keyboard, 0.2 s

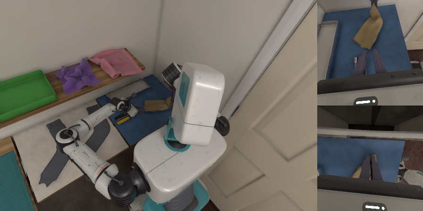R 219 979 871, 2 100 1, 54 0 -84, 4. L -1 959 731, 49 74 46, 68 0 -73, 21. Base. Camera 1020, 9 77 63, 99 -12 0

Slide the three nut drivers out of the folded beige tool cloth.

R> a9 f10 w15 i1 q1 l1
